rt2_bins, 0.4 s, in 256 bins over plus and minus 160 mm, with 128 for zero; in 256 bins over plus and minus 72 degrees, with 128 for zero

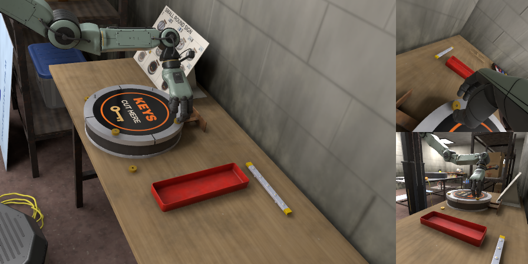R 712 -337 121, 0 0 -100, -20 -98 0, 34, tips 20 30 148, 31 82 150, 8 83 150, -13 48 79. Base. Camera -54 -1223 908, 57 57 -59, 78 -61 16

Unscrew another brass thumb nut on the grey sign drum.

0 128 128 124 128 128 128 181 128 128 128 128 128 128 128 128 128 128 128 128 128 128 128
